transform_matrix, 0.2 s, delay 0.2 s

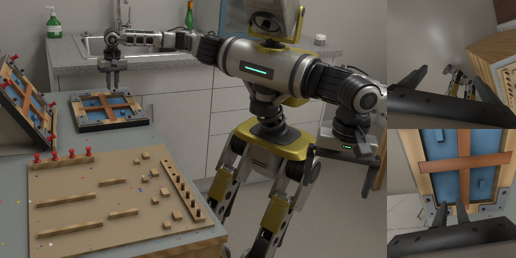R 128 -671 81, -2 -7 -100, 95 -32 0, 21. L 330 370 204, 0 0 -100, 42 -91 0, 110. Base. Camera 1069 597 671, -68 -58 -45, -67 74 6
right matrix: 0.321 0.947 -0.024 0.128 0.944 -0.322 -0.073 -0.671 -0.077 0.000 -0.997 0.081; gripper: 0.021
left matrix: 0.906 0.424 -0.001 0.330 0.424 -0.906 0.001 0.370 0.000 -0.001 -1.000 0.204; gripper: 0.110
base: 0.000 0.000 0.000

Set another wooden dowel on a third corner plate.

right matrix: 0.112 0.994 -0.009 0.193 0.990 -0.112 -0.087 -0.593 -0.088 0.001 -0.996 0.081; gripper: 0.026
left matrix: 0.906 0.423 -0.001 0.330 0.423 -0.906 0.001 0.369 -0.001 -0.001 -1.000 0.204
